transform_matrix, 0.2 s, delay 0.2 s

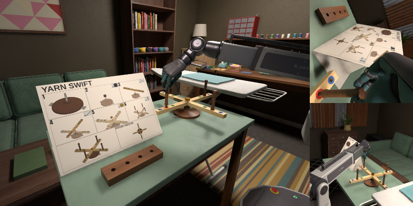R 633 400 196, 45 3 -89, -6 100 0, 15, tips 15 32 122, 24 62 123, 7 63 123, -8 30 70, -17 29 63. Base. Camera 68 926 400, 73 -58 -36, -62 -79 0
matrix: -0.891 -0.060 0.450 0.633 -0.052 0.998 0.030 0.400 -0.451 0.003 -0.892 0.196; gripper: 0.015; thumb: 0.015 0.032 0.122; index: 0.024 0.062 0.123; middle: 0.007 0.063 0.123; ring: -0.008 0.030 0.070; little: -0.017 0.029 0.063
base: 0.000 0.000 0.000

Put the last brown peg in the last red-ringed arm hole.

matrix: -0.896 -0.060 0.440 0.634 -0.043 0.998 0.047 0.397 -0.442 0.023 -0.897 0.180; gripper: 0.000; thumb: 0.016 0.037 0.121; index: 0.023 0.061 0.123; middle: 0.006 0.060 0.122; little: -0.016 0.030 0.064
